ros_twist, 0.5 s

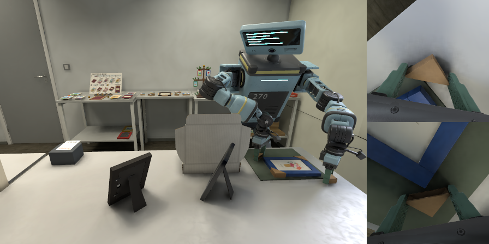R 429 -173 24, -1 0 -100, 64 -77 -1, 68. L 637 47 22, 0 1 -100, 65 -76 0, 67. Base. Camera 1326 -647 536, -94 7 -32, 8 100 0

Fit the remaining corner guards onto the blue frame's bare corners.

right_twist: {linear: {x: 0.008, y: 0.006, z: 0.001}, angular: {x: 0.00, y: -0.01, z: 0.03}}
right_gripper: {position: 0.063}
left_twist: {linear: {x: -0.011, y: -0.003, z: 0.001}, angular: {x: 0.00, y: 0.00, z: 0.00}}
left_gripper: {position: 0.063}
cmd_vel: {linear: {x: 0.000, y: 0.000}, angular: {z: 0.000}}
